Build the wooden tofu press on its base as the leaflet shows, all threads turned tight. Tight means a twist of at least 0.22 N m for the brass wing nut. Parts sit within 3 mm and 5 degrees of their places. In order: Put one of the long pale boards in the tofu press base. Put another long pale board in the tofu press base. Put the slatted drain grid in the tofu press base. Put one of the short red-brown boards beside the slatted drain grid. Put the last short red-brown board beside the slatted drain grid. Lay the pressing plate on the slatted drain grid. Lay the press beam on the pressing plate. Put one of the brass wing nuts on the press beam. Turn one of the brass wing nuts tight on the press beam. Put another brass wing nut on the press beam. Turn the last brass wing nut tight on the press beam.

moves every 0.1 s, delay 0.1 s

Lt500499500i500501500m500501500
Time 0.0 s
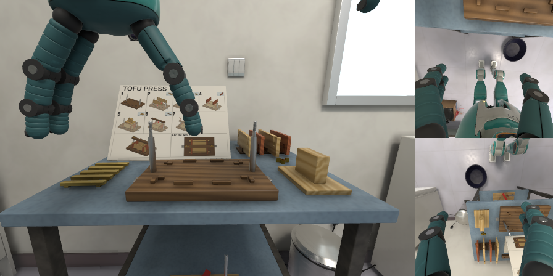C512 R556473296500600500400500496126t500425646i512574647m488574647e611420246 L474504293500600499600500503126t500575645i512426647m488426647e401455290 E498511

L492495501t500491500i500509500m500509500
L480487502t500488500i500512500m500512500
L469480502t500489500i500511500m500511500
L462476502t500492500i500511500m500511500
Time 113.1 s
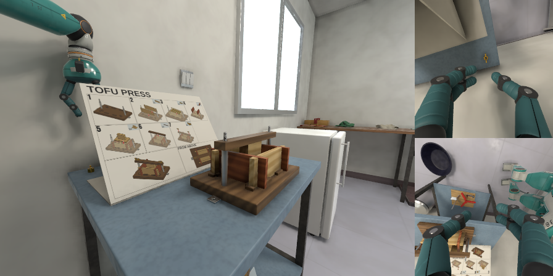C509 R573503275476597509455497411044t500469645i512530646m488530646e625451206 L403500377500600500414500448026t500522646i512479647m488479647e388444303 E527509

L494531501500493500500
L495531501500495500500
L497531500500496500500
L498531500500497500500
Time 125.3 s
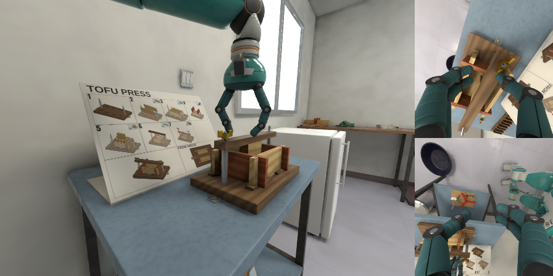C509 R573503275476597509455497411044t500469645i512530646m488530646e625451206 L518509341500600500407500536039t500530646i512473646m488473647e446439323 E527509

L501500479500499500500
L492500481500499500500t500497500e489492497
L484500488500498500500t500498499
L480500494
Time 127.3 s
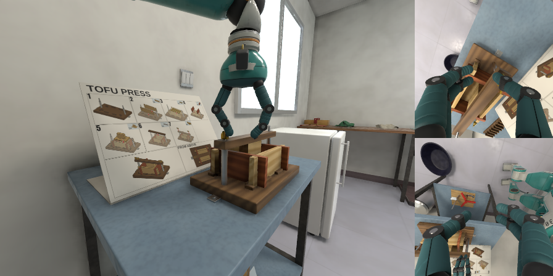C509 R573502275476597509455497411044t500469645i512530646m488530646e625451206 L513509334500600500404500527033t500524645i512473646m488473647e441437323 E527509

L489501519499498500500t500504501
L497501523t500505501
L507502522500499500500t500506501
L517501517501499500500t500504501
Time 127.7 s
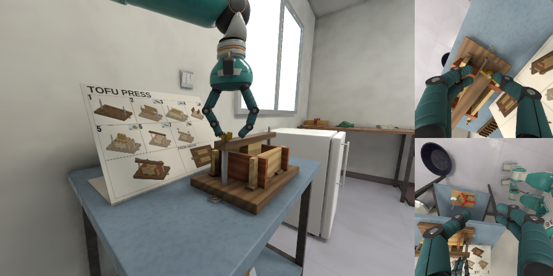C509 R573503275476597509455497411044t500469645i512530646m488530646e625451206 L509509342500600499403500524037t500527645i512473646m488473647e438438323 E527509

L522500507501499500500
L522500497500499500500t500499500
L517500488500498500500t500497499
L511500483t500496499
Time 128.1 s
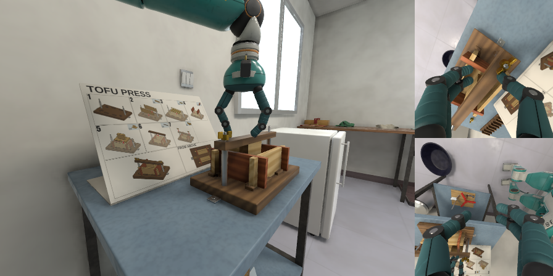C509 R573503275476597509455497411044t500469645i512530646m488530646e625451206 L517509344500600500402500522042t500532646i512473646m488473647e446439323 E527509

L502500480500499500500t500495499
L493500480500499500500t500495499
L485500486500498500500
L480500494500498500500t500499500
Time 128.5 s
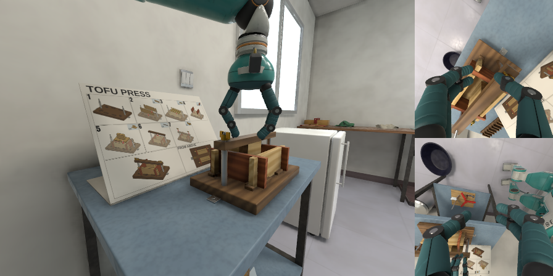C509 R573503275476597509455497411044t500469645i512530646m488530646e624451206 L517509336500600500402500520036t500526645i512473646m488473647e446437323 E527509

L479501504500498500500t500501501
L482501512
L489501519500499500500t500504501
L496501523500498500500t500506501
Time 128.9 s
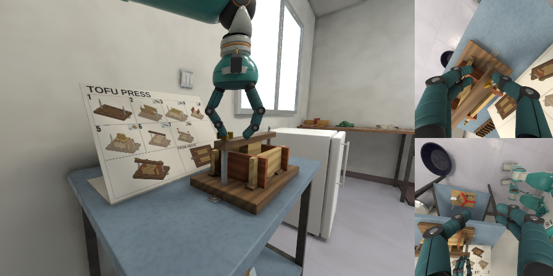C509 R573503275476597509455497411044t500469645i512530646m488530646e625451206 L510509338500600500402500518032t500523645i512473646m488473647e438437323 E527509

L507501522500498500500t500506502
L516502517500499500500t500503501
L521500508500499500500
L522500498
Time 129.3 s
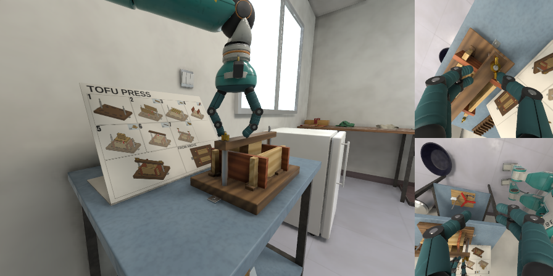C509 R573503275476597509455497411044t500469645i512530646m488530646e625451206 L513510345500600500401500515041t500531647i512473646m488473647e442439323 E527509

L518500489500499500500t500497499
L511500483t500496499
L502499480501498499500t500495499
L494500480e491491497
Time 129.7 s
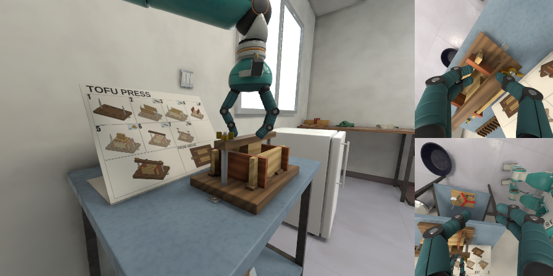C509 R573503275476597509455497411044t500469645i512530646m488530646e625451206 L519510340499600500401500514039t500530646i512473646m488473647e448439323 E527509

L485501486500498500500t500497499
L480501494t500499500
L479501504499498500500
L482501511t500503501
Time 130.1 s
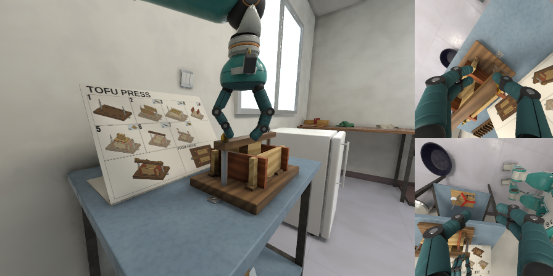C509 R573503275476597509455497411044t500469645i512530646m488530646e625451206 L513510336500600500401500512033t500524645i512473646m488473647e442436322 E527509

L489501518500498500500
L496501522t500506501
L506501522500499500500t500505501
L512501516500499500500t500503500
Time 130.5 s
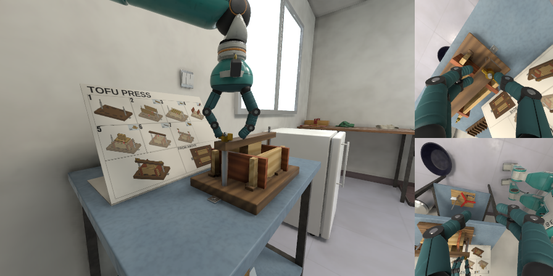C509 R573503275476597509455497411044t500469645i512530646m488530646e625451206 L509510342500600500400500509038t500528646i512473646m488473647e438438323 E527509

L500501501
L484502488t500498500
L483501489
Lt500498500
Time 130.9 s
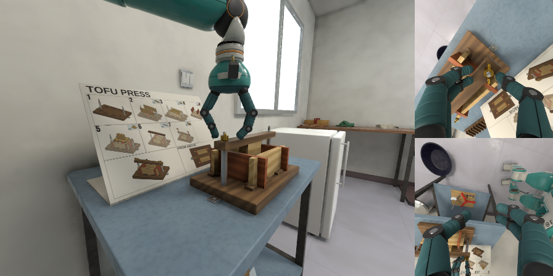C509 R573503275476597509455497411044t500469645i512530646m488530646e625451206 L507511342500600500400500508039t500530646i512473646m488473647e437438323 E527509

Lt500498500
hold
L500500500
L496500499500498500500
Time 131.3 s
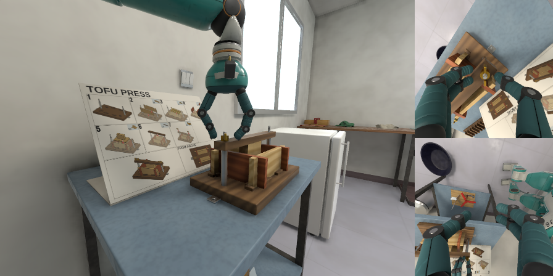C509 R573503275476597509455497411044t500469645i512530646m488530646e624451206 L507511341500600500400500508037t500528646i512473646m488473647e435438323 E527509

L494500499500496500500t500495500i500504500m500505500
L496500500t500494500m500506500
Lt500494500i500504500m500506500
Lt500494500i500504500m500506500
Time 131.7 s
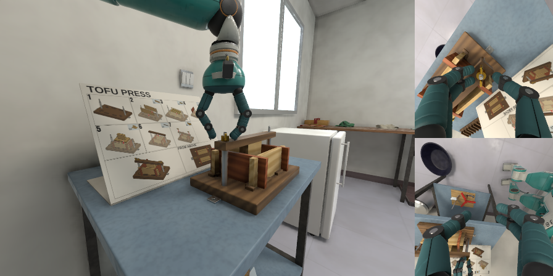C509 R573503275476597509455497411044t500469645i512530646m488530646e625451206 L505511341500600500400500505029t500523646i512476646m488478647e434438322 E527509

Lt500494500i500504500m500506500
Lt500494500i500504500m500506500
Lt500494500i500504501m500506500
Lt500494500i500504501m500501500
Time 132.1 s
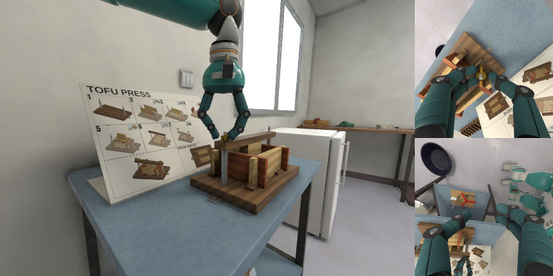C509 R573503275476597509455497411044t500469645i512530646m488530646e625451206 L505511341500600500400500505017t500516646i512481646m488483647e434438322 E527509

Lt500494500i500505500
Lt500494499i500506499m500500499
Lt500500499i500506499
Lt500491496i500507498m500509497
Lt500475486i500519491m500522491
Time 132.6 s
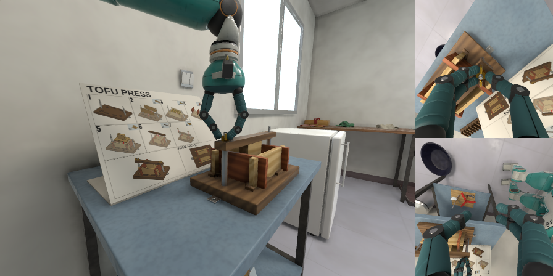C509 R573503275476597509455497411044t500469645i512530646m488530646e625451206 L505511341500600500400500505010t500512646i512485647m488483647e434438322 E527509

Lt500468480i500524488m500526488
L500500500500503500500t500470481
L500500500500519500500t500469480i500525487m500526487
L501501500500536500500t500468477i500529484m500529484
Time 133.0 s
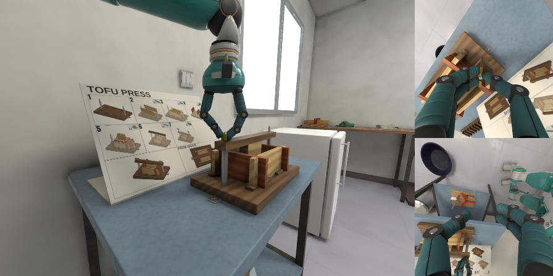C509 R573503275476597509455497411044t500469645i512530646m488530646e625451206 L505510341500600500400500510000t500504642i512488646m488487646e434438322 E527509

L500502500500544500500t500472480i500527485e500505502
L500502499500546500500t500472479i500528484m500529484
L500502498500547500500t500471478
L500502498499547500500i500529484m500530484
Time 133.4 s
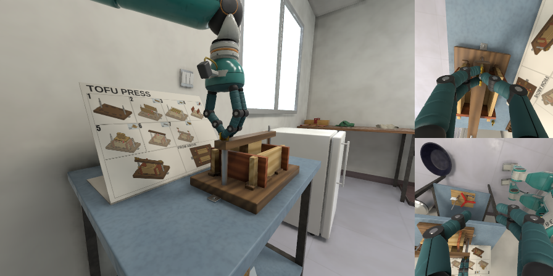C509 R573502275476597509455497411044t500469645i512530646m488530646e625451206 L505510342500600501426499567000t500504642i512488646m488487646e434439323 E527509

L499502497499547501500t500470477i500529483m500530483
L499502497499547501500e499503501
L498502496499548501500t500469475i500530482m500531482
L498502496499548501500
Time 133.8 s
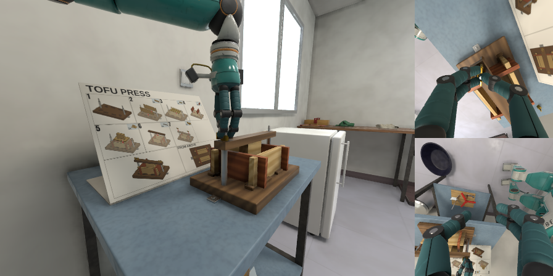C509 R573503275476597509455497411044t500469645i512530646m488530646e624451206 L506510342501600501485499599000t500504642i512488646m488488646e433442324 E527509

L496502495500548502500t500468475i500532481
L495503495500545502500i500534480m500528483
L494503496499529502500i500537478m500520488
Li500536480m500524485
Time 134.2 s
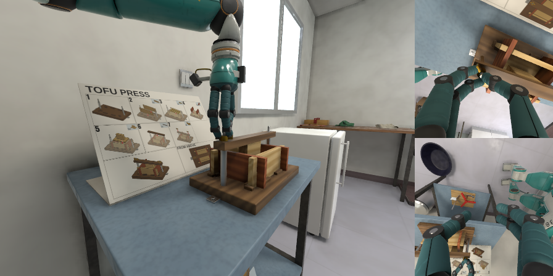C509 R573503275476597509455496411044t500469645i512530646m488530646e624451206 L506510342501600501546499589000t500505642i512483647m488495644e433444325 E527509

L493504497
hold
Lt500474482i500529486m500518489
Lt500490495i500510497m500507497
Lt500501500i500499500m500499500
Lt500501500i500498500m500497500
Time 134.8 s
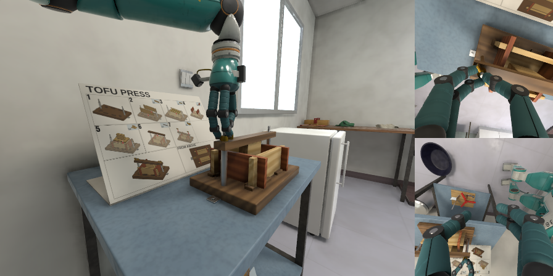C509 R573503275476597509455497411044t500469645i512530646m488530646e624451206 L507510342501600500549499587001t500506642i512483648m488495644e433445325 E527509

L493504498500502502500t500502500i500496500m500495500
Lt500502500i500496500m500493501
Lt500512502i500493500m500482503
Lt500516502i500497499m500477504
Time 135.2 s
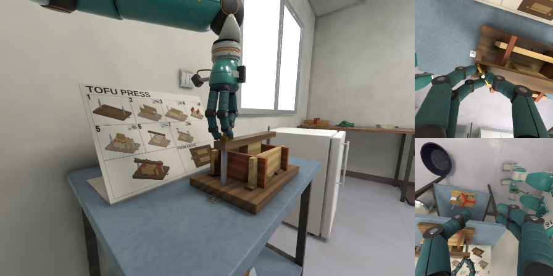C509 R573503275476597509455496411044t500469645i512530646m488530646e624451206 L506510341501600500551499586007t500511643i512479648m488495642e433445325 E527509

Lt500517502i500499499m500474504
Lt500510501m500491501
Lt500501501m500500501
Lt500497501m500504501
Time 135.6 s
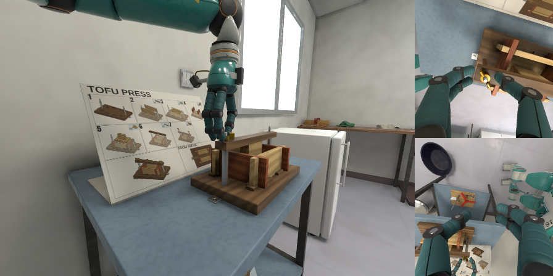C509 R573503275476597509455497411044t500469645i512530646m488530646e625451206 L505511341500600500551500586036t500528645i512477647m488473646e433445325 E527509

Lm500503500
Lt500498500
hold
L500497500
L500482500
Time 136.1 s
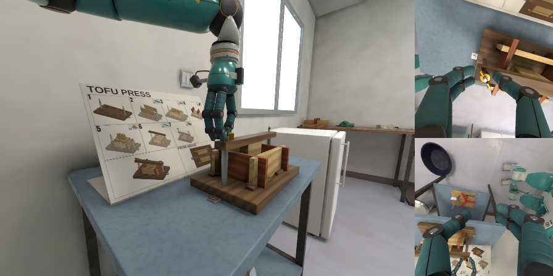C509 R573503275476597509455497411044t500469645i512530646m488530646e625451206 L505511341500600500551500586031t500524646i512477647m488477646e433445325 E527509

L500465500
L500458499
L500461499e502482493
L500476500
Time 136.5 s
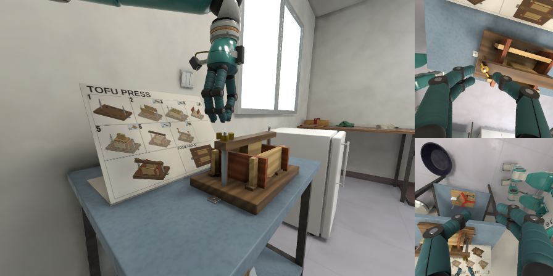C509 R573503275476597509455497411044t500469645i512530646m488530646e625451206 L505499341500600500551500586030t500524646i512477647m488477646e433440323 E527509

L500492500
hold
hold
B500499500
B502495498
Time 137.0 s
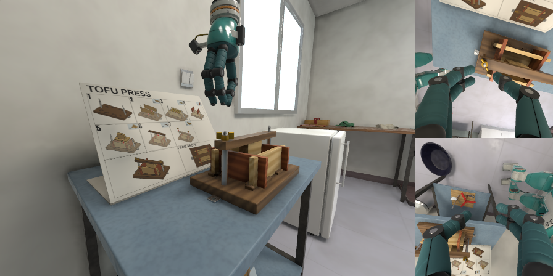C509 R573502275476597509455497411044t500469645i512530646m488530646e625451206 L505492341500600500551500586030t500524646i512477647m488477646e433437322 E527509

B504488497
B506482496
B508476495
B509472493
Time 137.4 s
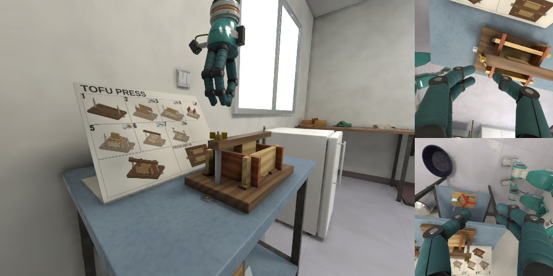C509 R573502275476597509455497411044t500469645i512530646m488530646e625451206 L505492341500600500551500586030t500524646i512477647m488477646e433437322 E527509

B510468492
B511466492
B512465492
B512465491
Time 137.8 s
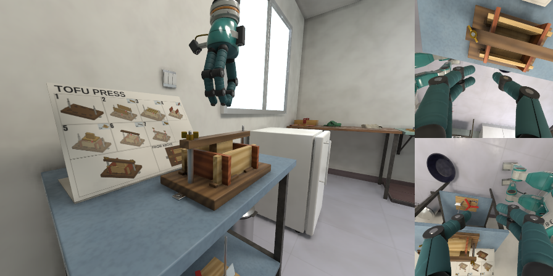C509 R573502275476597509455497411044t500469645i512530646m488530646e625451206 L505492341500600500551500586030t500524646i512477647m488477646e433437322 E527509

B511466491
B510468492
B509472493
B508476495
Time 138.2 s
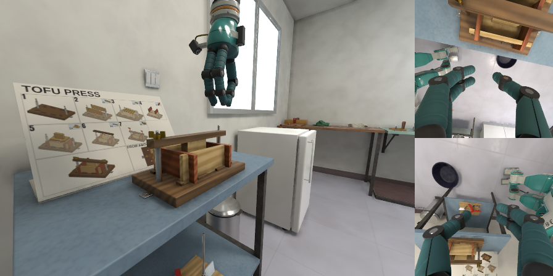C509 R573503275476597509455497411044t500469645i512530646m488530646e624451206 L505492341499600500551500586030t500524646i512477647m488477646e433437322 E527509

B506481496
B504487497
B502493498
B504497501
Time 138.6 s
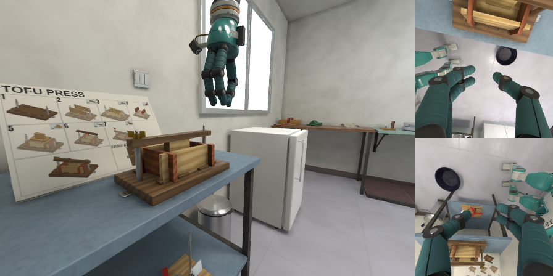C509 R573503275475597509455497411044t500469645i512530646m488530646e624451206 L505492341499600500551500586030t500524646i512477647m488477646e433437322 E527509

B511498508
B523497517
B536495525
B547493532
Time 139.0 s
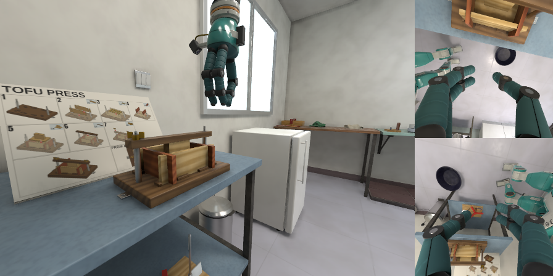C509 R573502275476597509455497411044t500469645i512530646m488530646e625451207 L505492341500600500551500586030t500524646i512477647m488477646e434437323 E527509

B555492538
B560492542
L500500501 B563491544
B564491544
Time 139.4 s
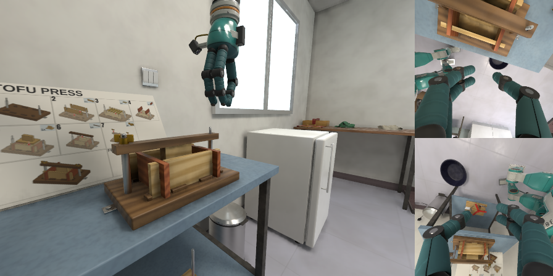C509 R573502275476597509455497411044t500469645i512530646m488530646e625451206 L505492341500600500551500586030t500524646i512477647m488477646e433437322 E527509

B562492543
B557493540
B550493535
B540494528
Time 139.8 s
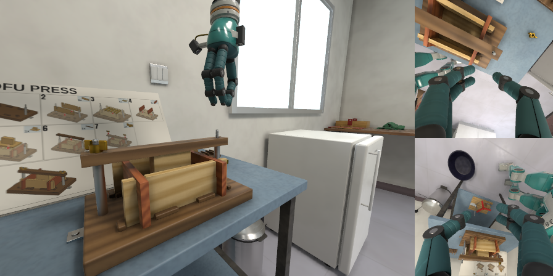C509 R573503275476597508455496411044t500469645i512530646m488530646e624451206 L505492341500600500551500586030t500524646i512477647m488477646e433437322 E527509

B529496521
B517497513
hold
hold
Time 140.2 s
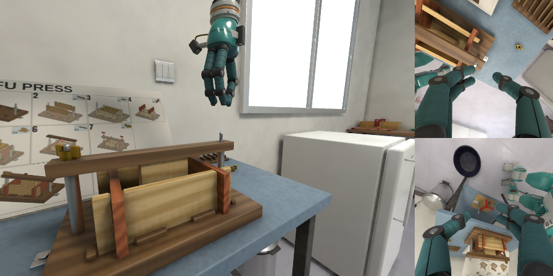C509 R573503275476597508455496411044t500469645i512530646m488530646e624451206 L505492341500600500551500586030t500524646i512477647m488477646e433437322 E527509

B500500500 E501500
E512503
E535511
E559519
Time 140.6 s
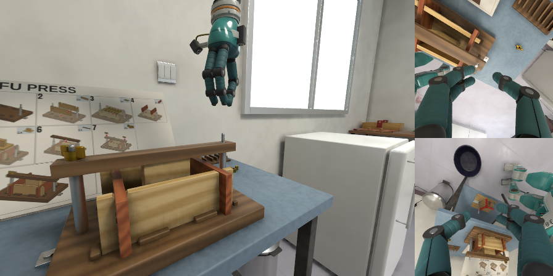C509 R573502275476597509454497411044t500469645i512530646m488530646e624451205 L506492341500600500552500585030t500524646i512477647m488477646e434437323 E527509

E568522
E553518
hold
hold
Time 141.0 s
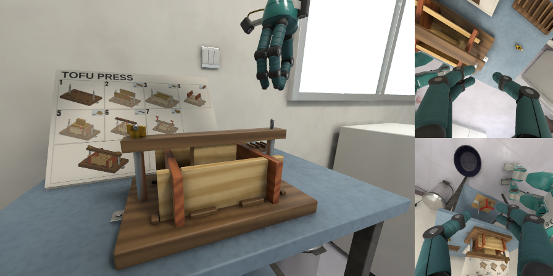C513 R582501254479597515434497425044t500469645i512530646m488530646e615449174 L534490335500600500571500570030t500524646i512477647m488477646e459435335 E542513

hold
hold
hold
hold
L507514510500490500500t500498500i500502500m500501500
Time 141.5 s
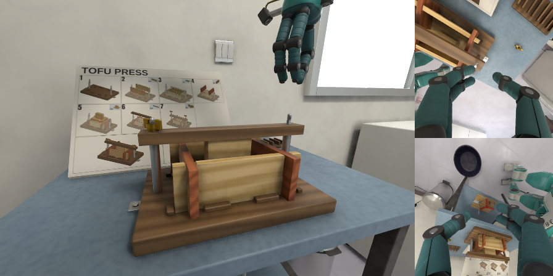C514 R583500251479597515430497428044t500469645i512530646m488530646e612448169 L538490334500600500574500567030t500524646i512477647m488477646e464435337 E544514

L515528520500480500500t500497499m500502499
L520539527500474500500t500489497i500508498m500508498
L522542529500471499500t500496499i500503499m500502500
L523543530500469499500t500491497i500507498m500506499
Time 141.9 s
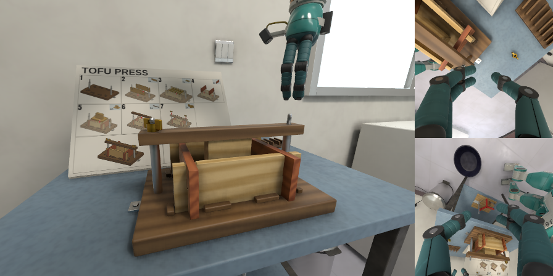C514 R583500251479597515430497428044t500469645i512530646m488530646e612448169 L544500341499600500556500583024t500520645i512479646m488479646e469439337 E544514

L523543530500469499500t500505502i500497501m500498501
L523544531501470500500
L522543531501470500500
L520539527501472499500
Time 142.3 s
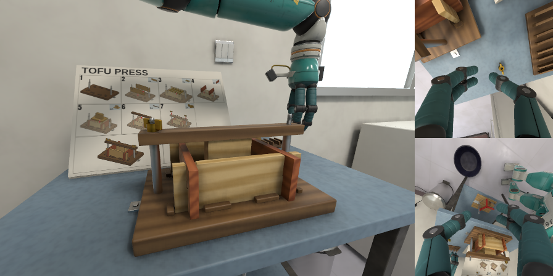C514 R583500251479597515430497428044t500469645i512530646m488530646e612448169 L553519354499600500513500599021t500519645i512481646m488481646e482451337 E544514

L517533523500477499500t500501500
L510519513500487499500
L504506504
hold
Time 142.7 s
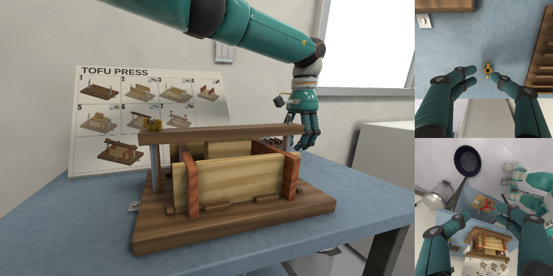C514 R583500251479597515430497428044t500469645i512530646m488530646e612448169 L560533363500600499480501598025t500522646i512479646m488480646e493462332 E544514

L500499500501500500500
hold
hold
L500508505
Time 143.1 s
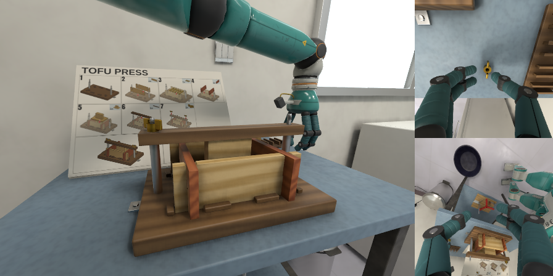C514 R583500251479597515430497428044t500469645i512530646m488530646e612448169 L560533363500600500479500598025t500522646i512479646m488480646e493462332 E544514

L500515509
L500517507499500500500
L500514503
L500512500
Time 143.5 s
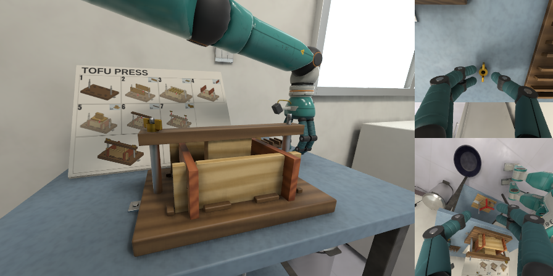C514 R583500251479597515430497428044t500469645i512530646m488530646e612449169 L560538366500600500479500598025t500522646i512479646m488480646e495466331 E544514

L500511500
L500507500
hold
Lt500492500i500508500m500507500
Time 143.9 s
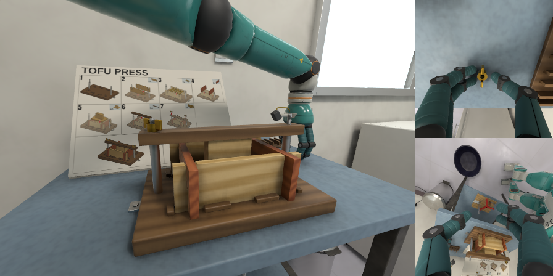C514 R583500251479597516430497428044t500469645i512530646m488530646e612449169 L560542366500600500479500598025t500522645i512479646m488480646e496468331 E544514

Lt500492498i500506499m500505499
Lt500475489i500519493m500518493
Lt500464476i500530485m500529485
Lt500465476i500530484m500530484
